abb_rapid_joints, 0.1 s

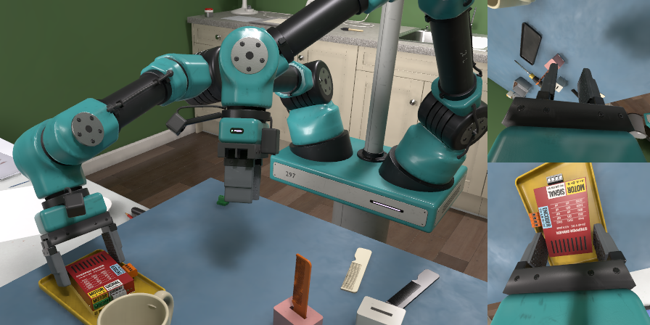R joints -9 72 28 10 72 -73, 867 -79 30, 10 51 -85, 98 -20 0, 76. L joints -23 40 92 -49 53 -15, 719 102 157, 33 21 -92, -85 -36 -38, 36. Camera 1186 463 478, -72 -55 -42, -61 79 1
T_ROB_R: MoveAbsJ [-9.0,72.3,28.1,10.2,72.5,-73.1], vmax, fine, tool0;
T_ROB_R: g_MoveTo 75.9;
T_ROB_L: MoveAbsJ [-22.5,39.8,91.6,-48.7,52.7,-15.4], vmax, fine, tool0;
T_ROB_L: g_MoveTo 36.4;

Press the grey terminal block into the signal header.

T_ROB_R: MoveAbsJ [-9.2,71.8,27.1,10.1,73.8,-72.6], vmax, fine, tool0;
